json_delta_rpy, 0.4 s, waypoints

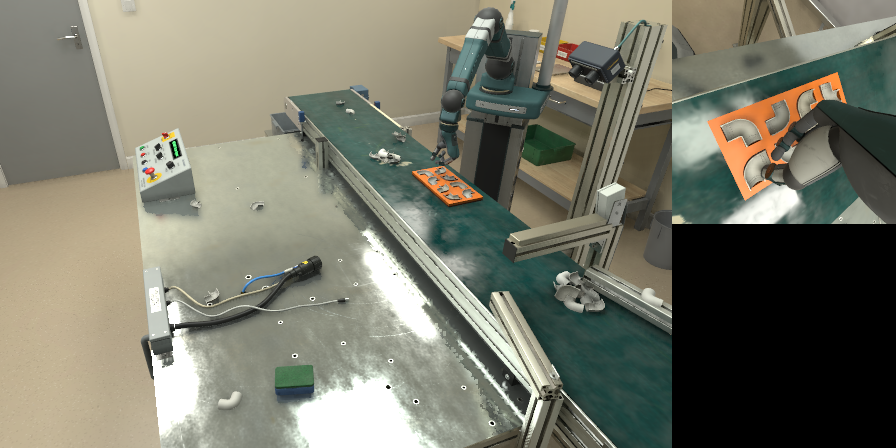R 621 -57 969, -6 -59 -81, 29 77 -57, 3, tips 18 24 125, 20 44 119, 5 40 64. Base. Camera 2286 436 1774, -74 -41 -53, -48 88 0

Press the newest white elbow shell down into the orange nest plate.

{"arm": {"position": {"x": 56.0, "y": 3.4, "z": 65.1}, "rotation": {"roll": -0.1, "pitch": 0.6, "yaw": 0.0}, "grip": 0.04, "thumb": {"thumb_x": 0.8, "thumb_y": -0.5, "thumb_z": 0.0}, "index": {"index_x": 0.4, "index_y": 0.9, "index_z": 0.3}, "middle": {"middle_x": 0.0, "middle_y": 0.0, "middle_z": -0.1}}}
